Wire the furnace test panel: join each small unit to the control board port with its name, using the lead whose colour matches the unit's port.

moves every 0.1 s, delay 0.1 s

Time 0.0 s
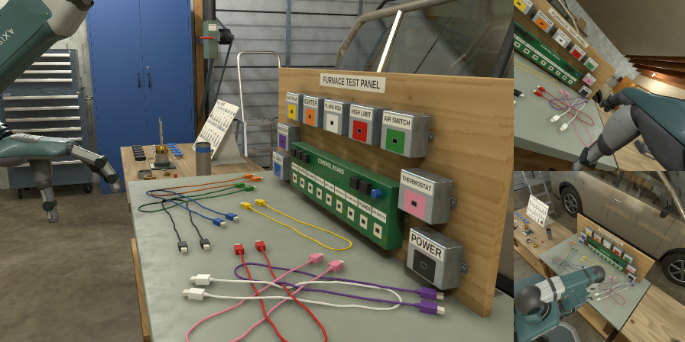C514 R433554417547588504589453498096t515488623i521606624m504606625e446458413

hold
Rm500498500
Ri498500500m500481499
Ri496500500m500456485
Ri495500500m501444462
Rm502457456
Ri498500500m502481467
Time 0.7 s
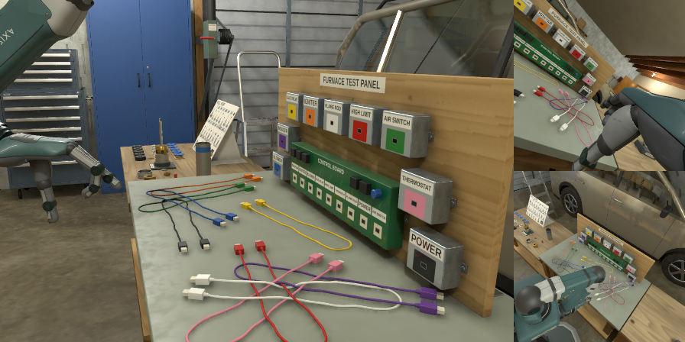C514 R433554417547588504589454498074t515488623i517605624m505548593e446458413

Rm501495486
Rm501498493
Rt500501500i499499500m500500495
R535498502500499500500t500511501i499489501
R588496507t500514501
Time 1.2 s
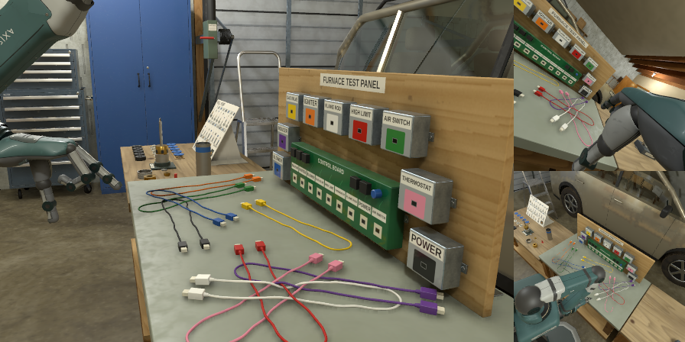C514 R437554418547588504588453498067t515491624i515602625m506544575e446454414

R606492509500498500500t500515501i500486501
R567489506t500513500i500487500
R522482501t500513500i500487500
R502469499t500513500i500488500
R499456500t500512500i500488500
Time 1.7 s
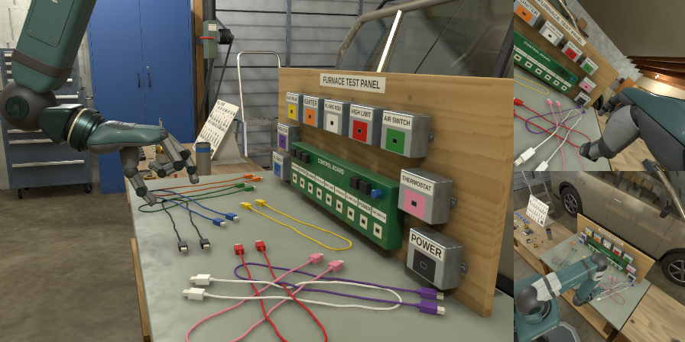C514 R466546420546588505589454500035t515512624i515581625m506544574e445429415

R499447500t500510500i500489500
R502443500t500508500i500495500
R512441501t500502500i500496500
R522441502t500502500
R529441502t501504499i501493499
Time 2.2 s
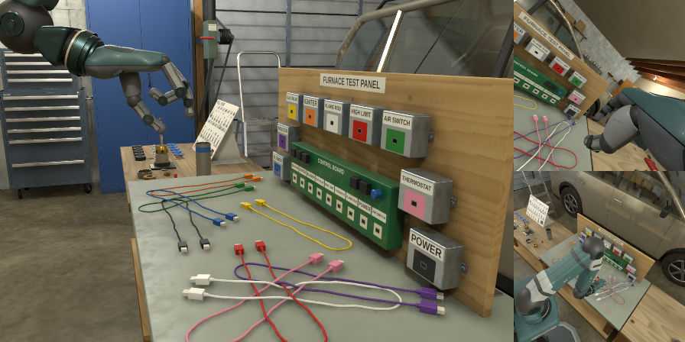C514 R471516420546588505589454500020t515522624i515571625m506544574e431395414

R529441502t500501500i500499500
R523440502t500501500
R515441501
R510446501
R507455501
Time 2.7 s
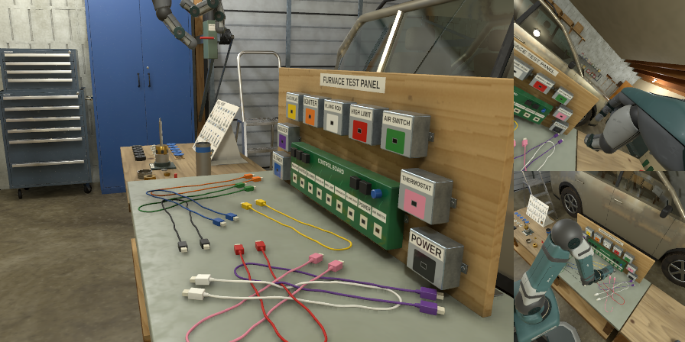C514 R481486421546588505589454500018t515524624i515570625m506544574e403370413

R504468501
R501480500
hold
hold
hold
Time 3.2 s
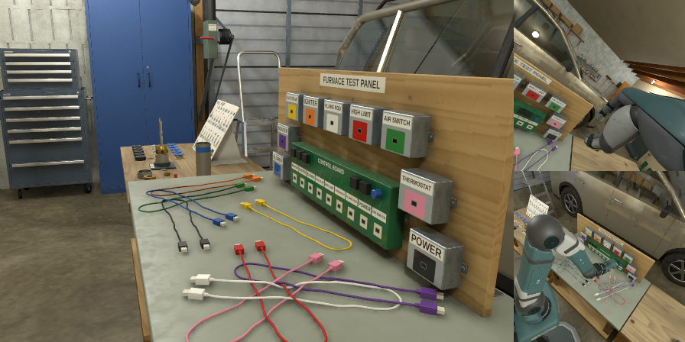C514 R482476421546588505589454500018t515524624i515570625m506544574e392365413

R501500500
R500500500
R500503500
R500507500e500507500
R500511500e498512500
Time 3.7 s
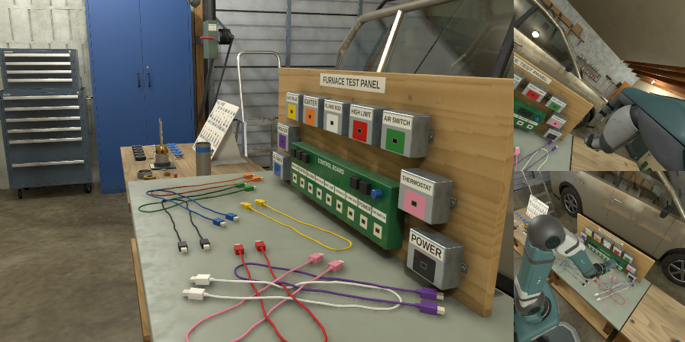C514 R482478421546588505589454500018t515524624i515570625m506544574e393366413

R500514500e497516500
R500517500e499518500
R500522500e501521500
R500525500e504523500
R500526500e505523500
